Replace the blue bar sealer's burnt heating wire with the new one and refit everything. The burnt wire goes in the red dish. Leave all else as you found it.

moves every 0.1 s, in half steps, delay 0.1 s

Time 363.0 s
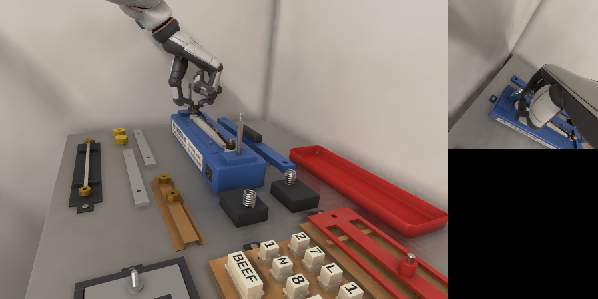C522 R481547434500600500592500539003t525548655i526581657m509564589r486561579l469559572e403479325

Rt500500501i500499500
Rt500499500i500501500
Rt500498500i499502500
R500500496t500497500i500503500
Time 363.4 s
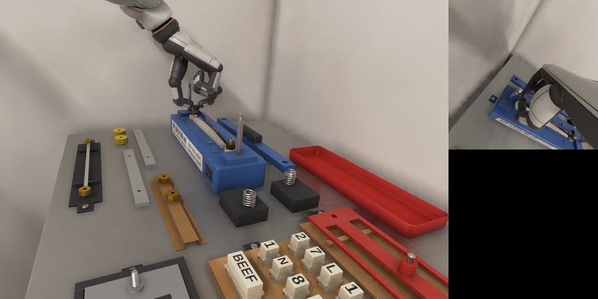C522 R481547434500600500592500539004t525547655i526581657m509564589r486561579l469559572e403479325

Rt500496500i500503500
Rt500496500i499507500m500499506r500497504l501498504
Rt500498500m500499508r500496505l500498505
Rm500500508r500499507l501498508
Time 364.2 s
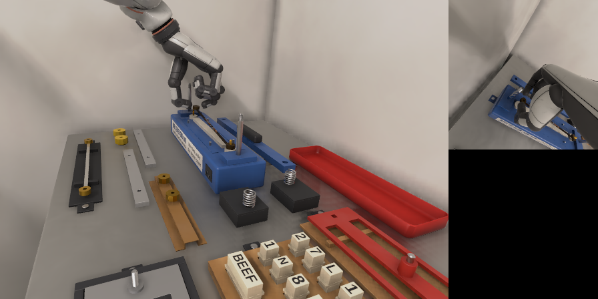C522 R481548434500600500592500539011t525544655i525590657m509562603r486558588l469556581e403479325

R500470496r500500503
R506464479502500500500r500500503l501500502
R517472449504502502500r500500503l501500501
R526486426508502503500
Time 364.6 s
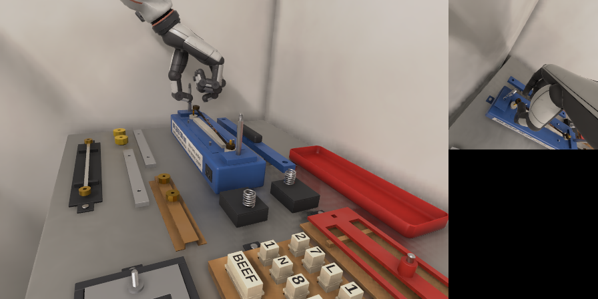C522 R482542431500600501592500539011t525544655i525590657m509562605r486558592l469556584e402478324

R529494414508502503500m499500501r500499502
R529500416506504503500
R528506424504502502500m500500501
R522510438502502502500
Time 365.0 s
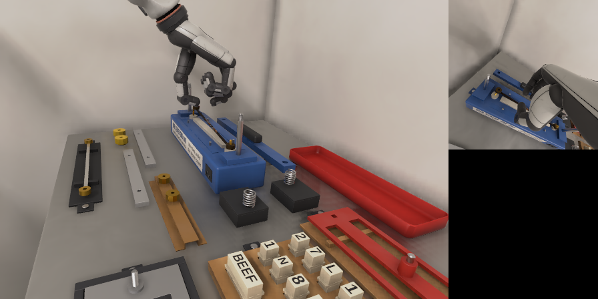C522 R488542414498600506593500537011t525544655i525590657m509562605r486557594l470556584e399474312

R517508455
R509506475
R503502488
hold
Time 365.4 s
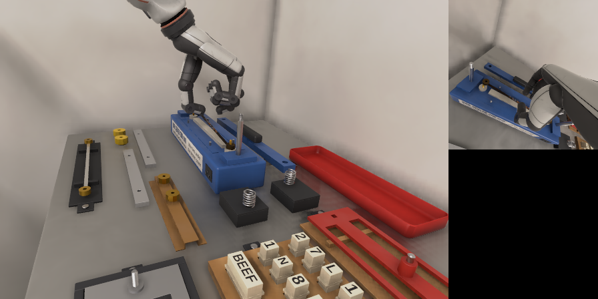C522 R491544406497600507593500536011t525544655i525590657m509562605r486557594l470556584e397473306

hold
hold
hold
hold
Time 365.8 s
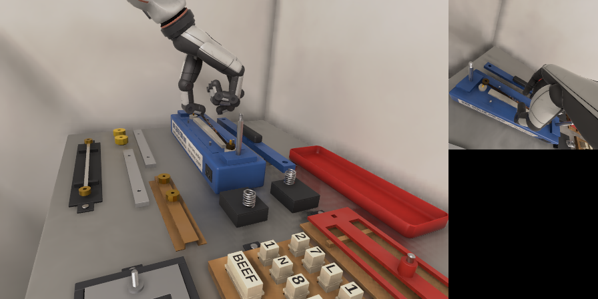C522 R491544406497600507593500536011t525544655i525590657m509562605r486557594l470556584e397473307

hold
R500516498
R500534498
R500538498
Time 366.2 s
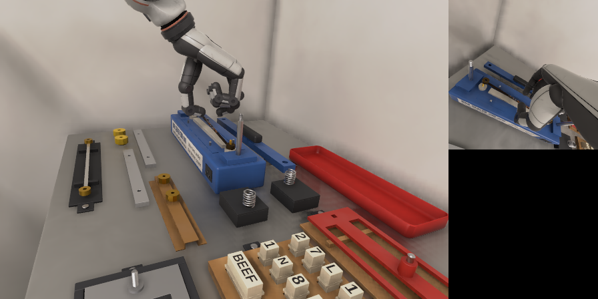C522 R491546406497600507593500536011t525544655i525590657m509562605r486557594l470556584e397473307

R500526498
R500514498
hold
hold
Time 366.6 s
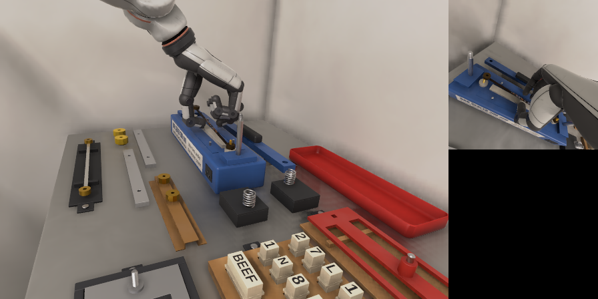C522 R492551406497600507593500536011t525544655i525590657m509562605r486557594l470556584e397473307

hold
Rt500505500i501494500
hold
Ri501494500
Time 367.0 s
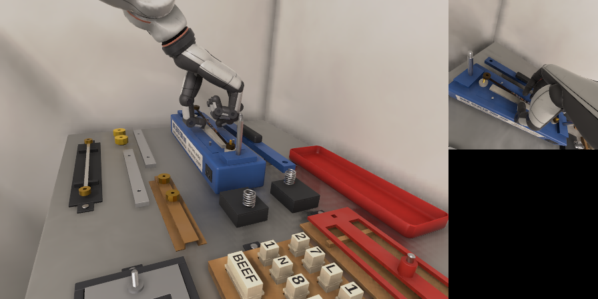C522 R492551406497600507593500536007t525546655i525587657m509562605r486557594l470556584e397473307

Rt500503500i501494500
Ri500494500
Rt499503499i500494499
Rt500504499i501494499
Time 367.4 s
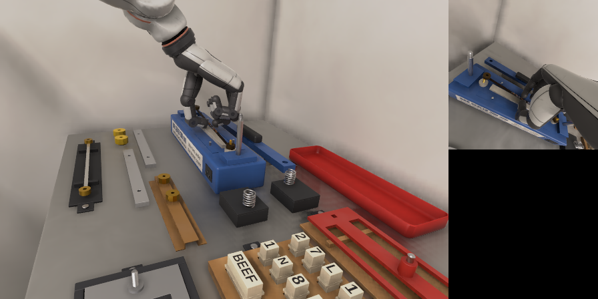C522 R492551406497600507593500536000t525550655i526580657m509562605r486557594l470556584e397473307

Rt500504500i501494500
Rt500504500
Rt500501499i500498498r500500499
Rt501507496i501493495m500500496r500501496l500500497
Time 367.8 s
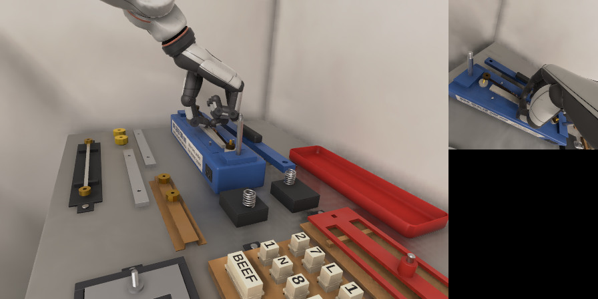C522 R492551406497600507593500536000t524553655i527576658m509562605r486557594l470556584e397473307

Rt502512493i502488492m500499495r500500496l501500496
Rr500500496l501501496
Rt501507498i501493497m500500495r500500496l501501496
Rt501504499i501496499m500500495r500500496
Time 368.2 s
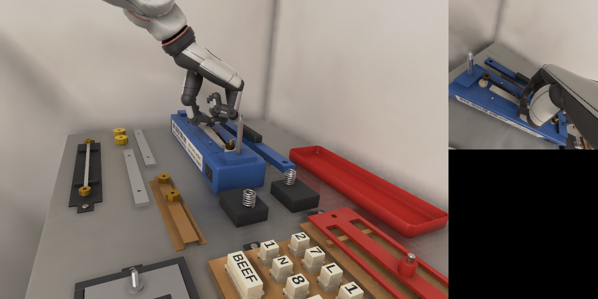C522 R492551406497600507593500536000t525556652i527573655m509561601r486557589l470556580e397473307

Rt500501500i500499500r499501496l500501497
Rt500501500m500501499r499502499l500500499
Rm500501501r499501501l500500501
R498496498i500499500m499500502
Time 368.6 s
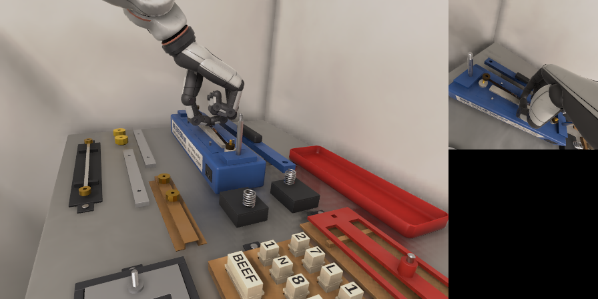C522 R492551406497600507593500536000t525556653i527573655m510562596r486558586l470557577e397473307

R498484498r500500502l501499502
R500470500m500500502
R500462500498500498500
R500462500492500497500
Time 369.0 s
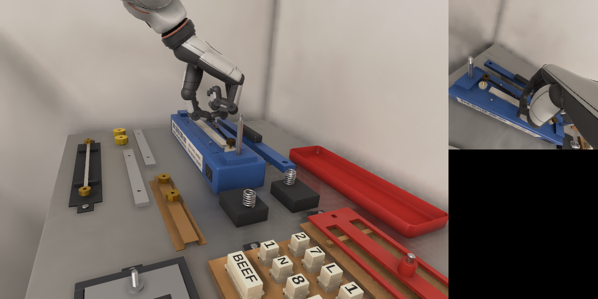C522 R492547406497600507593500536000t525556653i527573656m509562598r486558588l470556579e397473307

R498466500488500497500
R498476500490500497500
R500488500
hold
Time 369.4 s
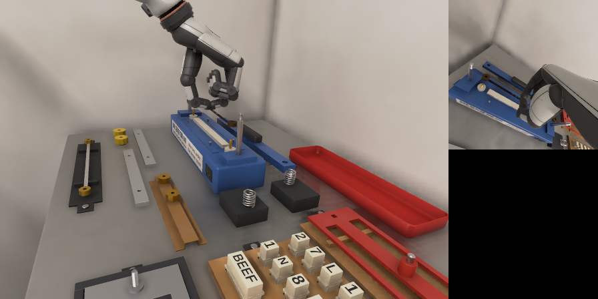C522 R491541406500600500593500536000t525556653i527573656m509562599r486558588l470556579e398473309

hold
hold
hold
hold
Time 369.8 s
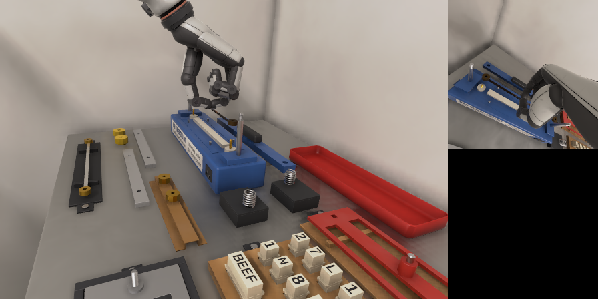C522 R492541407500600500593500536000t525556653i527573656m509562599r486558588l470556579e398473309

hold
R521498488
R544498478502500502500
R571500469502500504500
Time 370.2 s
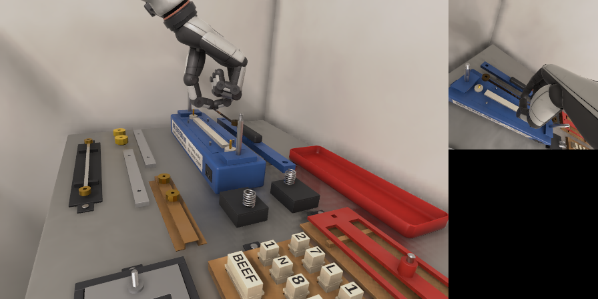C522 R495541405500600500593500536000t525556653i527573656m509562599r486558588l470556580e398473309

R586498463
R597498458500500504500
R595498457502500504500
R597502458502500502500
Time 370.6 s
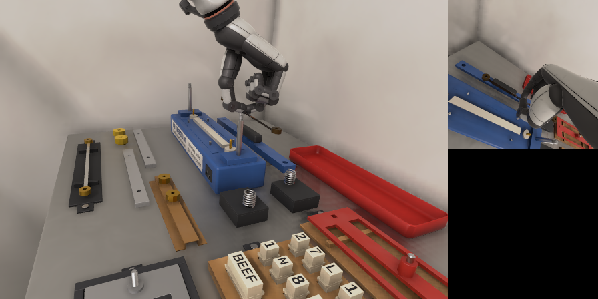C522 R513541397496600500593504536000t525556653i527573656m509562599r486558588l470556580e407476313

R595504455502500502500
R593510453502500502500
R591518451502500502500
R590524449500502502500
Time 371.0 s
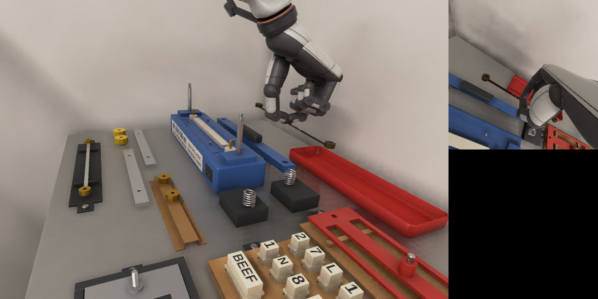C522 R534543388492600501593507537000t525556653i527573656m509562599r486558588l470556580e420481316

R586526448500502502500
R581526450502500502500
R575524455502500502500
R560518464500500502500
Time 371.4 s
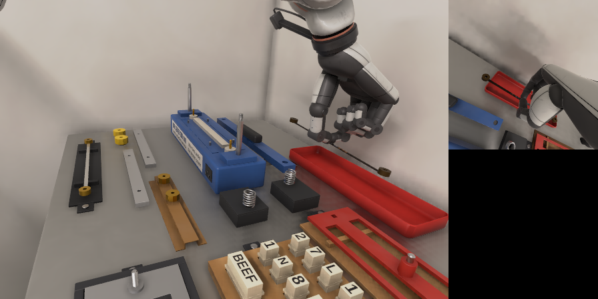C522 R553549377489599501592510537000t525556653i527573656m509562599r486558588l470556580e435490317

R536512478t500502500i500497499
R517504488
hold
Rt500503499
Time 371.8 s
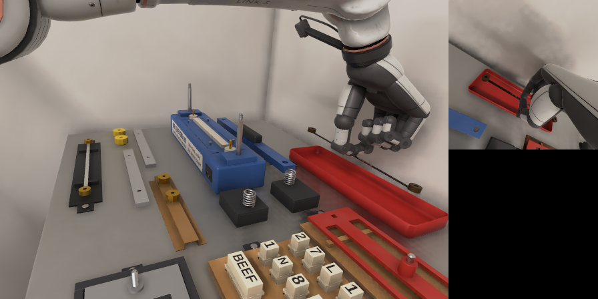C522 R560551373488599501592511537000t524556654i527573656m509562599r486558588l470556580e443497317

hold
hold
hold
hold
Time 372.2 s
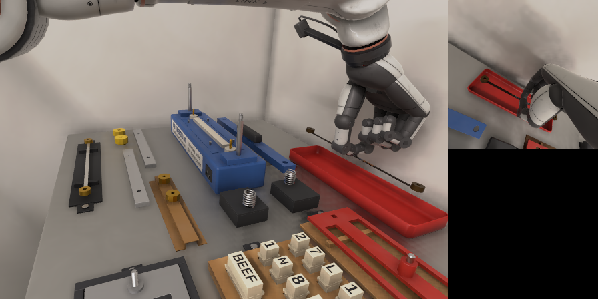C522 R560551373488599501592511537000t524556654i527573656m509562599r486558588l470556580e443497317

hold
hold
R498498502
hold
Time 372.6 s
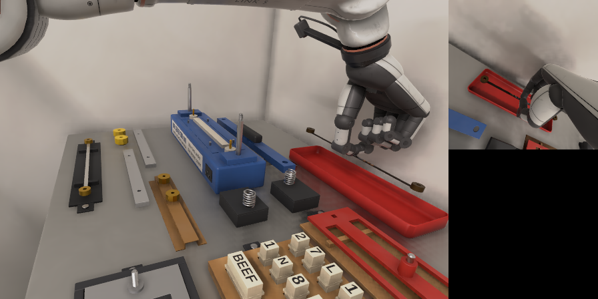C522 R560551373488599501592510537000t524556654i527573656m509562599r486558588l470556580e443496317

hold
hold
R498508500501504506500
R498520500503508510500
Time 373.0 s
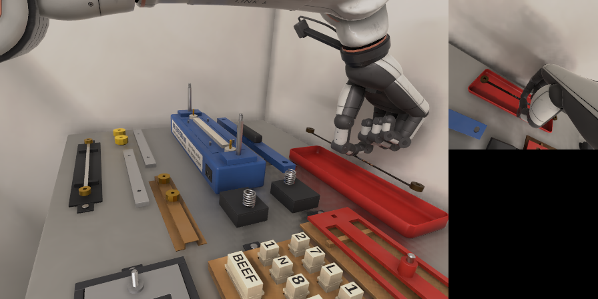C522 R560552373488599501592511536000t524556654i527573656m509562599r486558588l470556580e443497317

R500534498503508512500
R498538498503506510500
R498538498503504506500
R498530500
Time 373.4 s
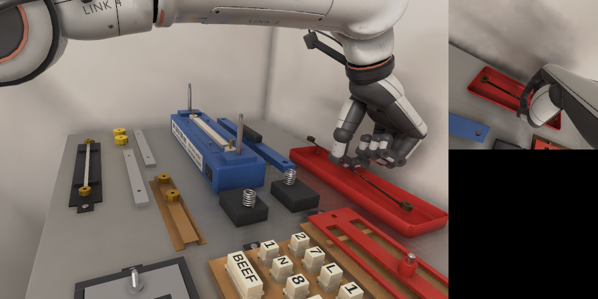C522 R560559373480598504593518532000t524556654i527573656m509562599r486558588l470556580e447500317

R498518500
hold
hold
hold
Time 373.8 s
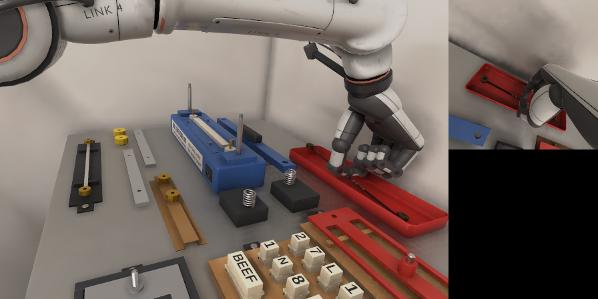C522 R560563373479598505593518531000t524556654i527573656m509562599r486558588l470556580e447500317

hold
hold
hold
R498500500
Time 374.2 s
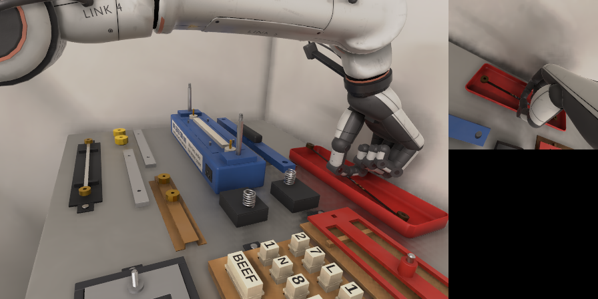C522 R560563373480598504593518531000t524556654i527573656m509562599r486558588l470556580e447500317

R498504500
R498508500
R498508498
R498504498
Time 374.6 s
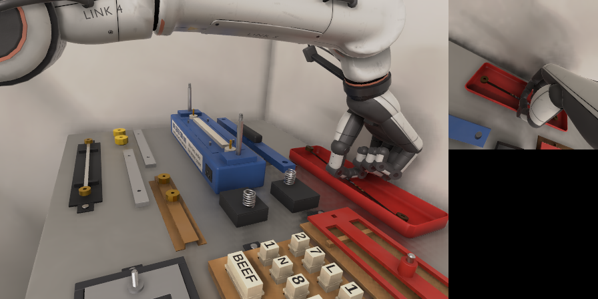C522 R559564373479598504593518532000t524556654i527573656m509562599r486558588l470556580e447500317

hold
hold
Rl500500501
Rt501499500i500501500m499500502r500500502l500500502
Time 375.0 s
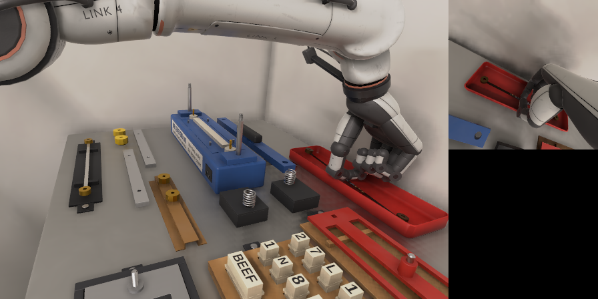C522 R560565373480598504593518531000t524556654i527573656m509562599r486558588l470556580e447500317

Rt500495500i499508500m499500503r500500503l500500502
Rt500492501i498512501r500500503l500500502
Rt500492501m500500503r500500503l500500503
Rt500493501i498509501m500500503
